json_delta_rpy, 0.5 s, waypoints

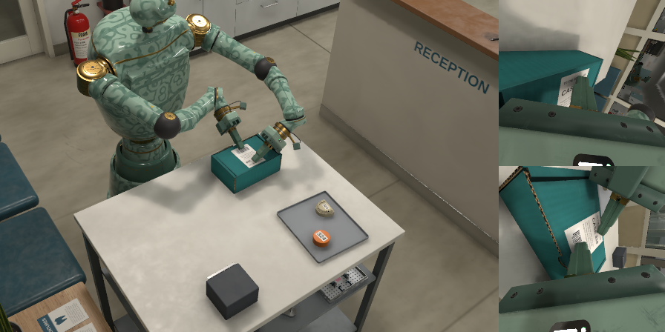R 499 80 97, 82 -14 -55, 55 -9 83, 0. L 586 68 99, -13 -82 -55, -9 -55 83, 0. Base. Camera 1510 -1069 1466, -46 55 -69, 73 68 5

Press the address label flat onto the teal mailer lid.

{"right": {"position": {"x": 0.5, "y": 0.2, "z": 0.8}, "rotation": {"roll": 0.0, "pitch": 0.4, "yaw": 0.0}}, "left": {"position": {"x": -0.5, "y": -0.2, "z": 0.3}, "rotation": {"roll": 0.5, "pitch": 0.2, "yaw": 0.0}}}
